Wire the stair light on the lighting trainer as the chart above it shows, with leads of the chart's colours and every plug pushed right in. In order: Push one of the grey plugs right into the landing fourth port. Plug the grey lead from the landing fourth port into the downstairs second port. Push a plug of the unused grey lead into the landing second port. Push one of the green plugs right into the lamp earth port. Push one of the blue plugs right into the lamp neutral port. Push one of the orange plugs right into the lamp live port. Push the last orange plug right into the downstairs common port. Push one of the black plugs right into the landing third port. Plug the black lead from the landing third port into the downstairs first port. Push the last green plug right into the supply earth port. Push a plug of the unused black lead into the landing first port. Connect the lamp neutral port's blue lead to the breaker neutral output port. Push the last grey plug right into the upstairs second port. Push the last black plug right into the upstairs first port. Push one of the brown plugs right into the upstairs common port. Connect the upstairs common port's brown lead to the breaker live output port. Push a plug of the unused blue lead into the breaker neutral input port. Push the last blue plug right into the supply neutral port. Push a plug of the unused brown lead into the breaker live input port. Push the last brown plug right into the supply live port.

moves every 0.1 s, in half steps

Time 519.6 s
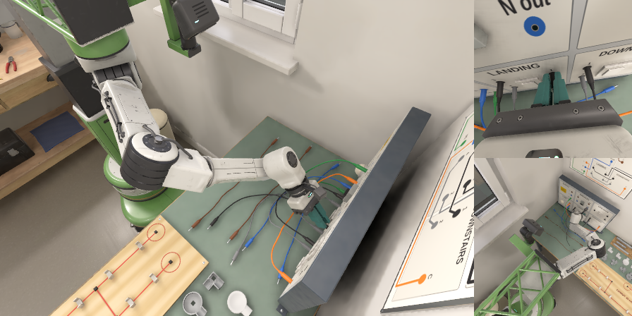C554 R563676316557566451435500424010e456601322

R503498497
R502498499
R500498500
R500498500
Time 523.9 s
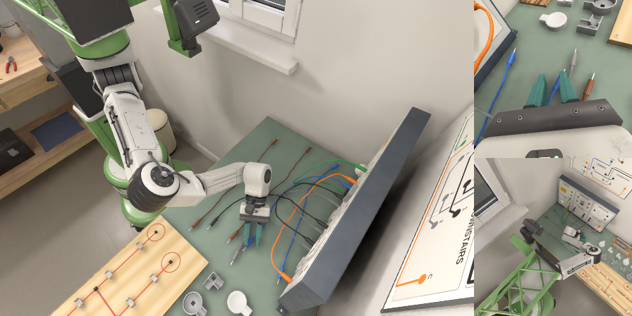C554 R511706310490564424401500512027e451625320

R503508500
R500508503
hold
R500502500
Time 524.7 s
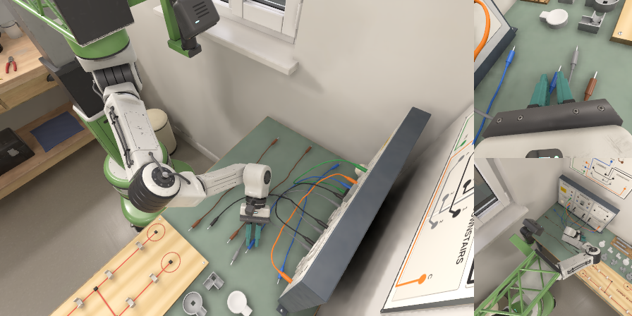C554 R511708310491564424401500511014e451626320

hold
hold
hold
hold
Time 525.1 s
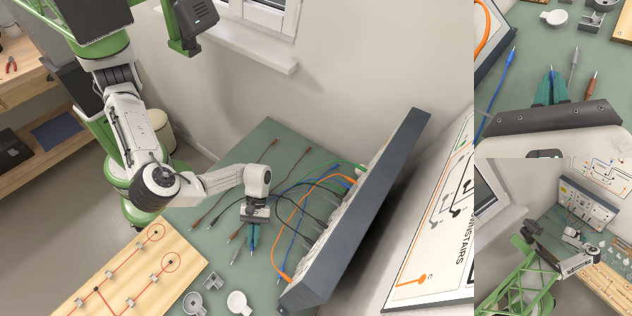C554 R511708310491564424401500512010e451626320

R501486504
R502464509500498500500e498472494
R503428519500490500500e493444488
R506400529500480500500
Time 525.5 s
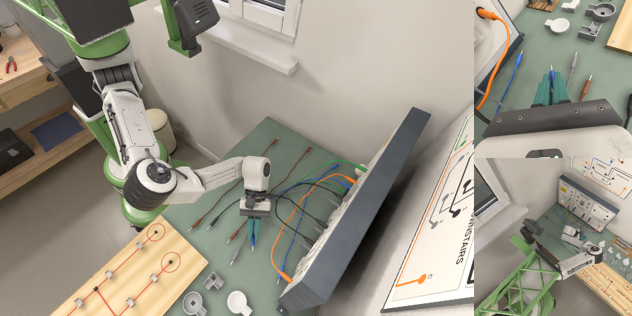C554 R512697313496564424400500506010e451620319

R511380541500468500500
R514372548500458500500
R515370552500454500500e472394495
R521372556498452501500e472394500
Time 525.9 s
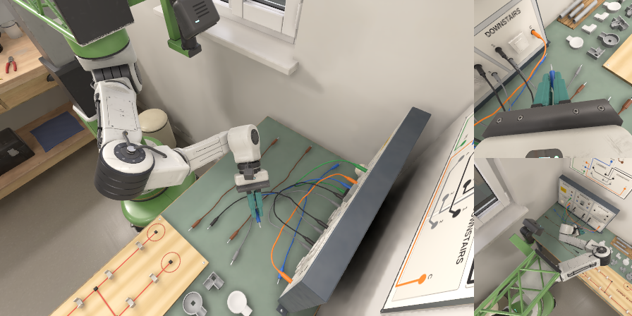C554 R515670323519564426403500476010e445600316

R536378556498452501500e474404506
R557388552500452500500
R590416539500452500500
R617448521500452500500
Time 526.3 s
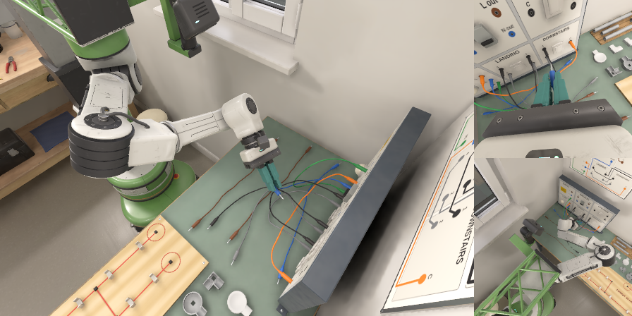C554 R529650333543564437417499444010e442583319

R626478491502456499500
R617496465502460499500e510514499
R594508450502472499500
R569510452499484498500
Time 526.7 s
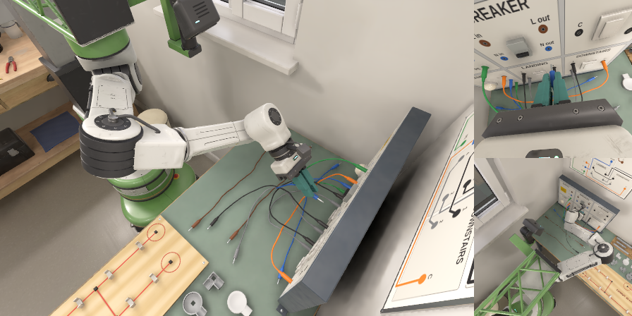C554 R552649326557565449434500425010e445585319

R543510464
R523508475500498500500
R510504487
R505502493
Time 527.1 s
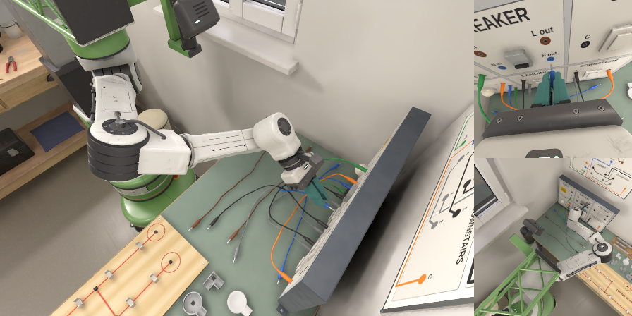C554 R557650322558564450435500424010e447587319

hold
R500500500
hold
hold
hold
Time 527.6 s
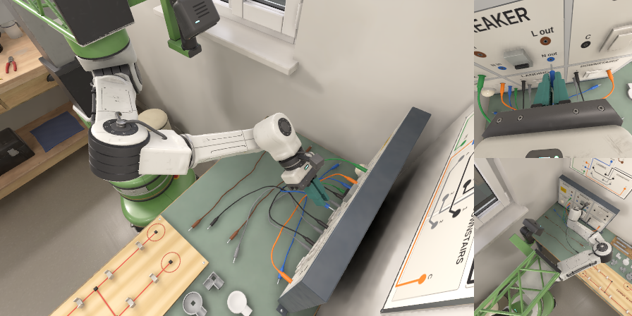C554 R557650322558564450435500424010e447588319

R506500495
R512500490
R515500487
R514498486
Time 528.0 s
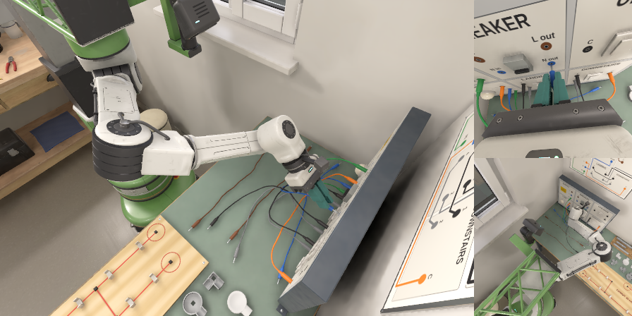C554 R559650319558564450435500424010e448588320

R516498484
R518498485
R521498482
R523498481
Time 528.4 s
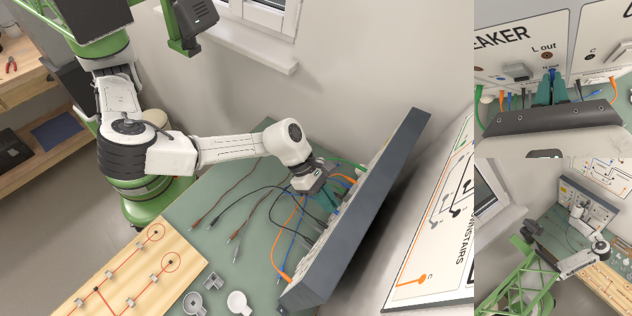C554 R562650317557565451435500424010e450589320

R519498482
R512498487
R506498492
R502498496
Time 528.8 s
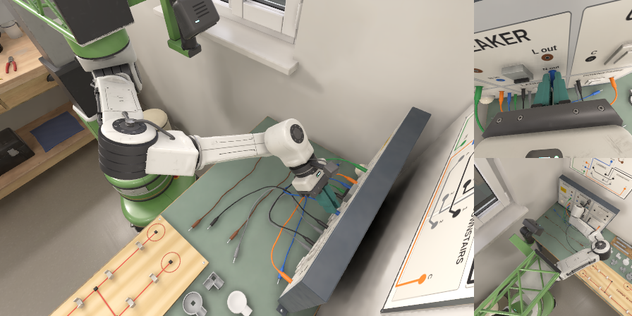C554 R563650317557566451435500424010e450589321

R500498500
R498498501
hold
hold
R498498501499500498513
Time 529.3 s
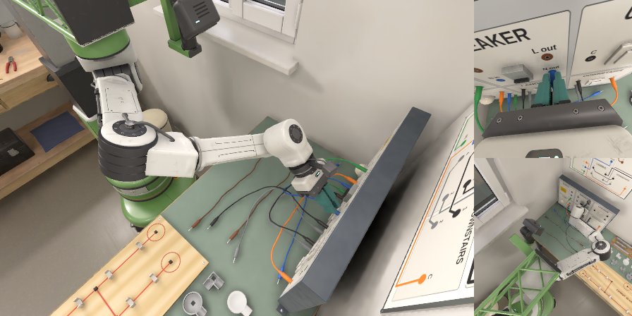C554 R563650317558565450435500424010e450589320

hold
hold
hold
hold
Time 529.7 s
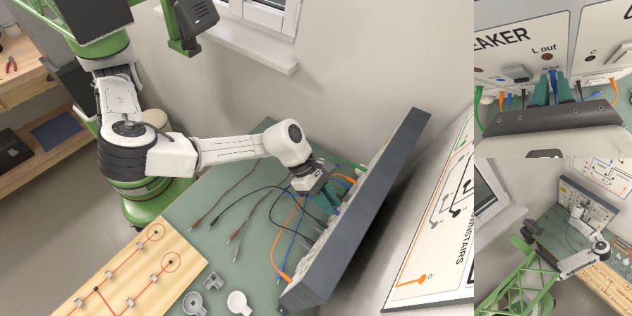C554 R562650317558564450435500424023e450589320

hold
R494494505e496488501
R485484513
R461476522
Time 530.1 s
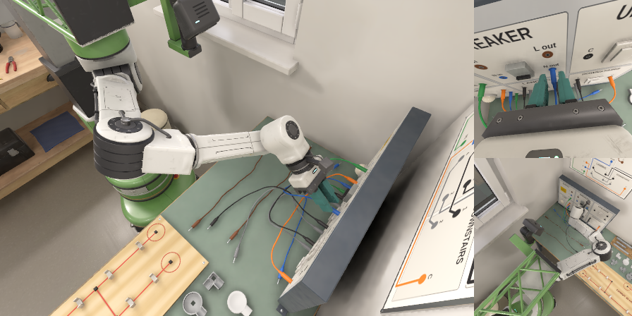C554 R560648319558564450435500424023e449587320

R429478534500502500500
R401502531500508500500
R385540519500520500500e450506482
R380574504501534502500
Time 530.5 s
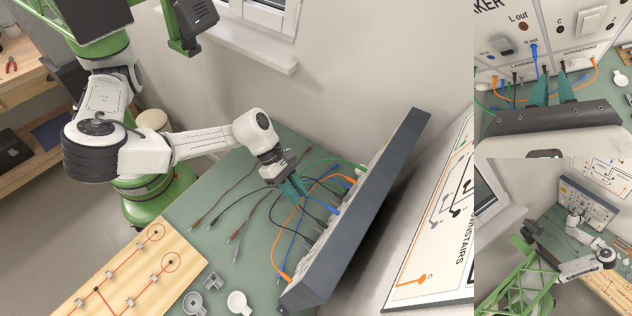C554 R539652324553564445428500431023e438585317

R381588498501548502500
R381594496500558500500
R383594494500562500500
R384596490500564500500
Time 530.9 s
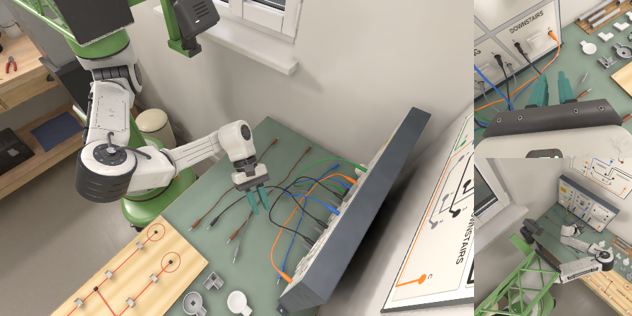C554 R514671323527564429406501465023e438598314

R386600489498564501500
R398604481500564503500e503590500
R417606470500564503500
R455590462498558501500e517568511
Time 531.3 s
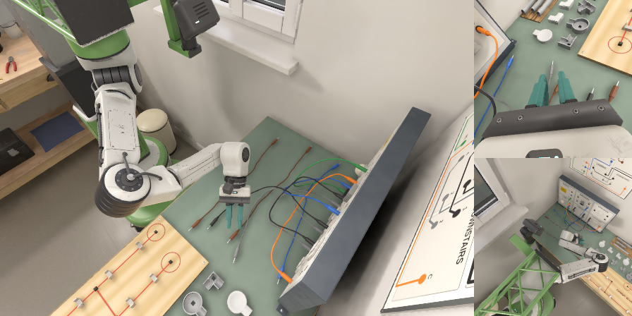C554 R495692318492564424401500510023e438617314

R502562459500550500500e548532520
R530536464500536500500e551516520
R531518474500518500500e533514514
R517508486500506500500e512504505
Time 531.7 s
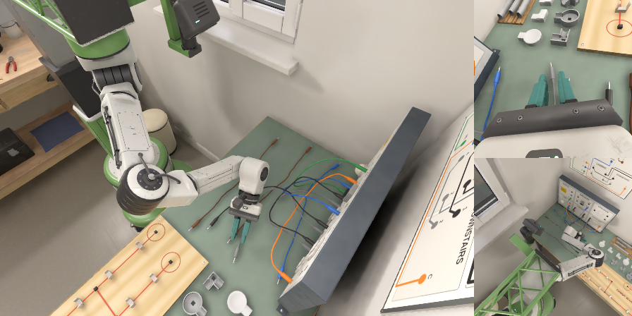C554 R499699311476564427405500531023e446623318

R508502494
hold
hold
R501500502
hold
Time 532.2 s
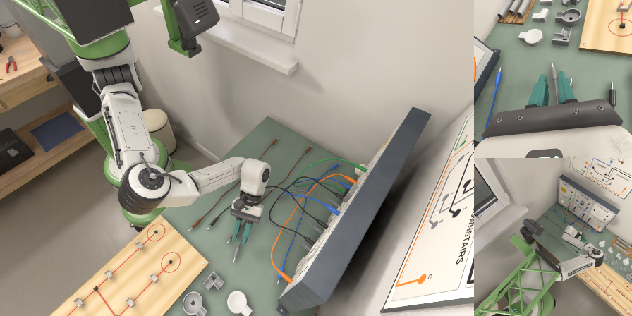C554 R500700310476564427405500532023e447623318

hold
R493512482
R489524468500498500500
R486530462
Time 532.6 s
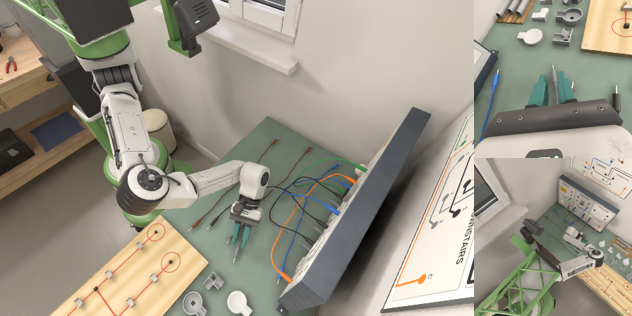C554 R499702307476564427405500531023e445623317

R488528471500498500500
R492524481
R496516493
R500508497
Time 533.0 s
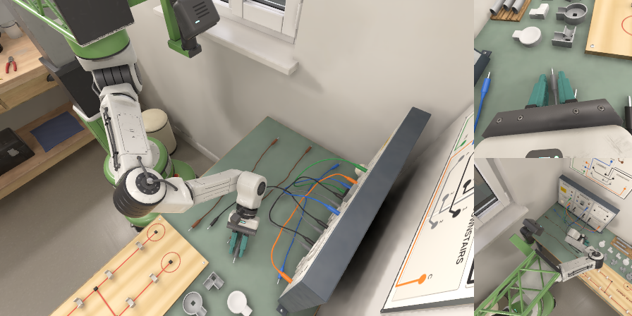C554 R497708303477564427405500530023e443626317

hold
R500502500502500499477
hold
hold
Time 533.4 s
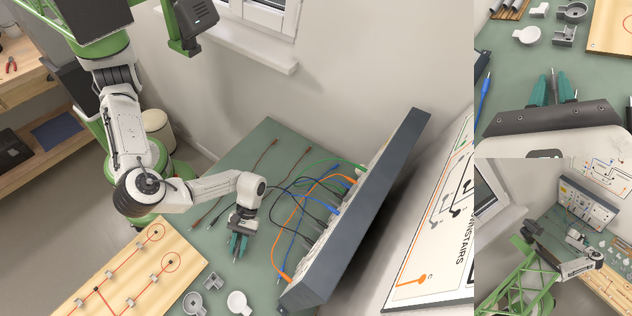C554 R497708303477564427405500530023e443626317

hold
hold
hold
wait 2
R500488503500498500500
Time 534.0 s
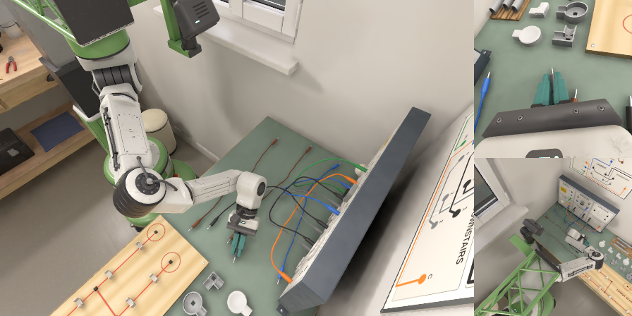C554 R497708303477564427405500530010e443626317

R502468506500496500500
R508432506500486500500
R514404507500470500500e479422484
R520384499500452500500
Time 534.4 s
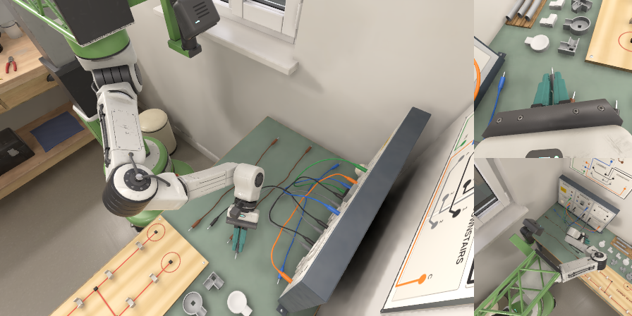C554 R499695304486564425402500519010e440616315

R528376492500438500500
R530376485500432500500
R534376482500430500500
R542378478500430500500e393416504
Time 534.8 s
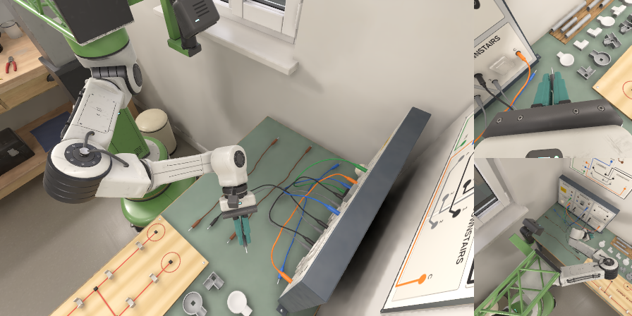C554 R505669301522565427404500472010e424592312

R551386473500430500500e389452505
R563412457500434500500e417484504
R574438445499442498500
R571472445500460497500
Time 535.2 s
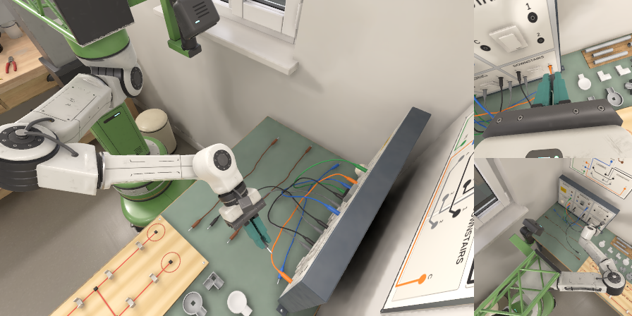C554 R518650293552565444427499431010e408584313

R559494453500478497500
R541506465502490499500
R523506478
R509504489
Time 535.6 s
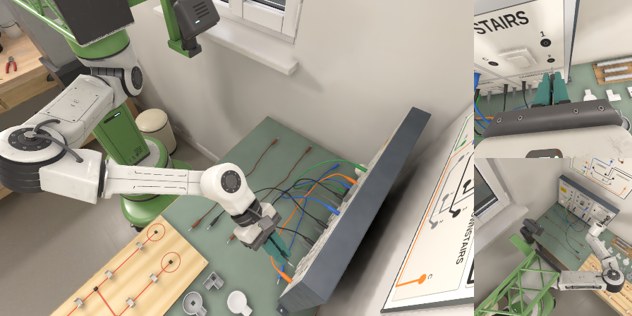C554 R527650286558565451435500424010e412586313

R505502496
hold
hold
R500500500
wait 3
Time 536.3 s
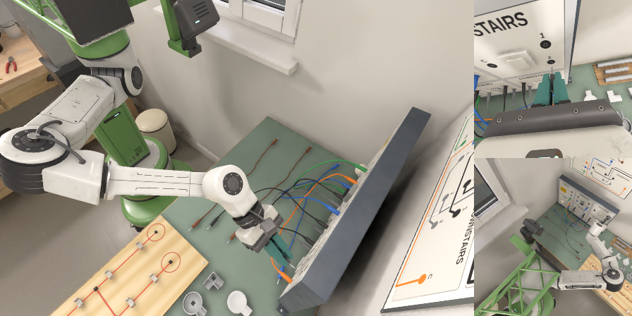C554 R528650285558565450435500424010e412586313

R506500495
R514498488
R518498487
R517498486
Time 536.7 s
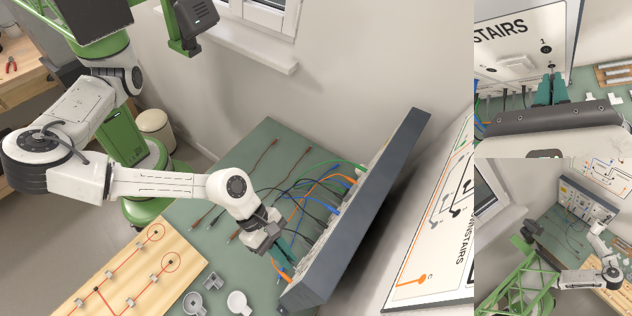C554 R530650283558565451435500424010e415586313

R517500486
R518500485
R523500481
R523500481
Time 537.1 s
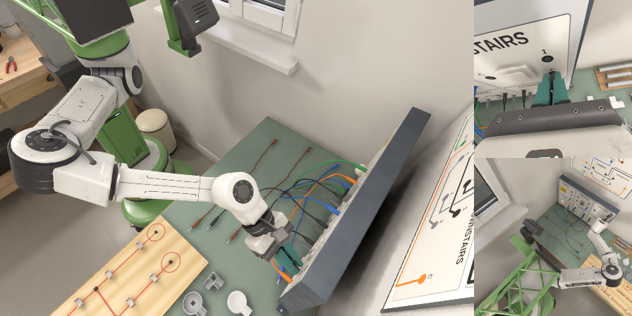C554 R533650281558565451435500424010e418586313

R521500482
R514498488
R509498492
R503498497
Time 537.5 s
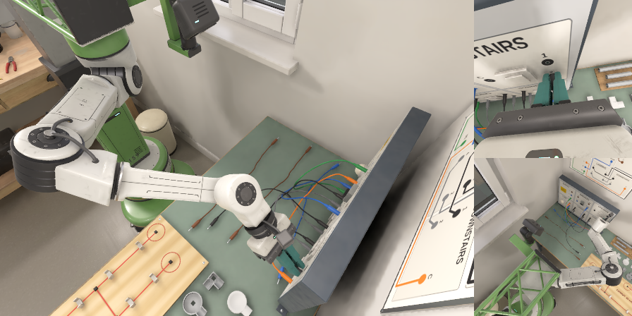C554 R534650280557566451435500424010e419586313

R500498500
R498498501
hold
hold
